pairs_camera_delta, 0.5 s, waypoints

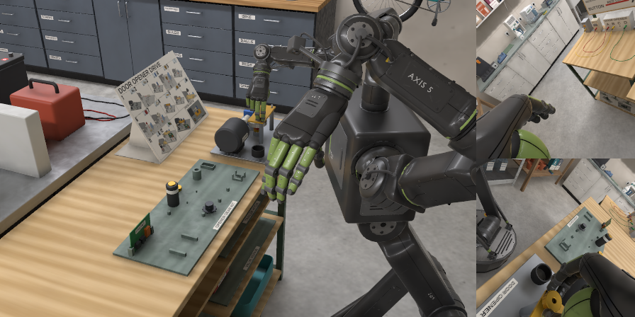R 85 -155 1857, -1 86 51, -21 50 -84, 21, tips 15 30 124, 23 66 125, 6 66 125, -10 40 63, -21 39 57. L 89 25 800, 1 86 50, 74 -35 58, 96, tips 15 12 123, 21 -106 124, 4 -106 125, -13 -107 122, -28 -104 102. Base. Camera 939, -1 -86 -51

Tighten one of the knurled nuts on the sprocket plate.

R: position x=+1 y=-2 z=+0 rotation rx=-0.7 ry=+46.4 rz=+27.4 grip=-15 thumb thumb_x=+1 thumb_y=+15 thumb_z=-4 index index_x=-1 index_y=-8 index_z=-2 middle middle_x=+0 middle_y=-9 middle_z=-3 ring ring_x=+0 ring_y=+0 ring_z=-4 little little_x=+0 little_y=+1 little_z=-4 | L: position x=+1 y=+0 z=-1 rotation rx=+0.1 ry=+0.0 rz=+0.0 | base forward=+0 left=+0 turn_left=+0.0
